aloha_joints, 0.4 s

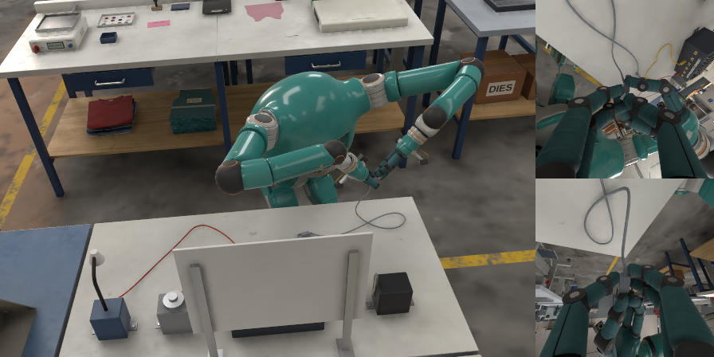R joints 119 74 -70 128 111 -50 -99, 401 -1 148, 0 65 -76, -100 1 0, 10, tips 0 -14 146, 12 11 147, -12 14 147. L joints 131 80 -86 122 -43 48 1, 402 26 172, -13 -69 -71, 59 -63 51, 0, tips 0 7 145, 12 -9 147, -12 -2 144. Torso joints 347. Base. Camera 1350 -842 1207, -69 34 -64, 48 88 -5
[2.289, 1.388, -1.505, 2.137, -0.757, 0.845, 0.021, 0.00, 0.000, 0.007, 0.145, 0.012, -0.009, 0.147, -0.012, -0.002, 0.144, 2.072, 1.286, -1.226, 2.240, 1.936, -0.874, -1.733, 0.08, 0.000, -0.014, 0.146, 0.012, 0.011, 0.147, -0.012, 0.014, 0.147, 0.347, 0.000, 0.000, 0.000]

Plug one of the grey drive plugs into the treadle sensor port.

[2.290, 1.388, -1.505, 2.137, -0.757, 0.845, 0.022, 0.00, 0.000, 0.002, 0.143, 0.012, -0.002, 0.143, -0.012, 0.000, 0.143, 2.072, 1.285, -1.227, 2.240, 1.935, -0.873, -1.733, 0.00, 0.000, 0.017, 0.129, 0.012, -0.010, 0.136, -0.012, -0.009, 0.136, 0.347, 0.000, 0.000, 0.000]
